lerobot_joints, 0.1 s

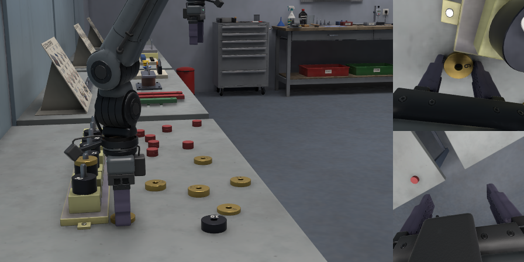R joints -24 117 -13 109 -46 12 117, 348 -535 272, 0 0 -100, 0 -100 0, 94. L joints 54 74 -111 88 -33 -8 -58, 281 520 14, 0 0 -100, 34 -94 0, 49. Torso joints 628. Base. Camera -71 1508 415, 20 -95 -22, -98 -20 -1
{"right_j1.pos": -24.0, "right_j2.pos": 117.3, "right_j3.pos": -12.8, "right_j4.pos": 109.5, "right_j5.pos": -45.8, "right_j6.pos": 11.7, "right_j7.pos": 117.1, "right_grip.pos": 100, "left_j1.pos": 53.5, "left_j2.pos": 73.9, "left_j3.pos": -111.2, "left_j4.pos": 87.9, "left_j5.pos": -33.2, "left_j6.pos": -7.7, "left_j7.pos": -58.5, "left_grip.pos": 52, "t1.pos": 627.6, "forward.pos": 0.0, "left.pos": 0.0, "turn_left.pos": 0.0}

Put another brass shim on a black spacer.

{"right_j1.pos": -24.0, "right_j2.pos": 117.3, "right_j3.pos": -12.8, "right_j4.pos": 109.5, "right_j5.pos": -45.8, "right_j6.pos": 11.7, "right_j7.pos": 117.1, "right_grip.pos": 100, "left_j1.pos": 53.5, "left_j2.pos": 73.9, "left_j3.pos": -111.2, "left_j4.pos": 87.9, "left_j5.pos": -33.2, "left_j6.pos": -7.7, "left_j7.pos": -58.5, "left_grip.pos": 39, "t1.pos": 627.6, "forward.pos": 0.0, "left.pos": 0.1, "turn_left.pos": 0.0}
